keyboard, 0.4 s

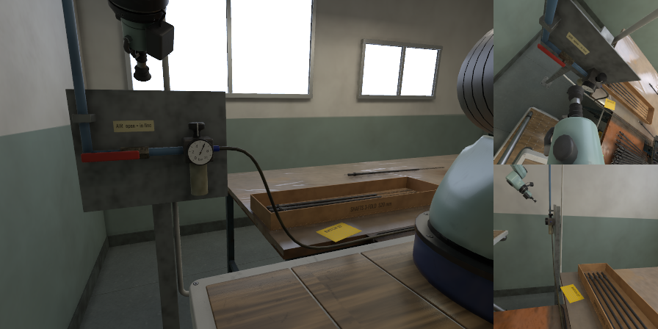R -155 -50 403, -27 69 67, 37 -56 74, 40. Camera 381, 0 21 98, 100 1 0

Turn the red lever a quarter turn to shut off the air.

> a37 f5 w11 i4 q10 l12
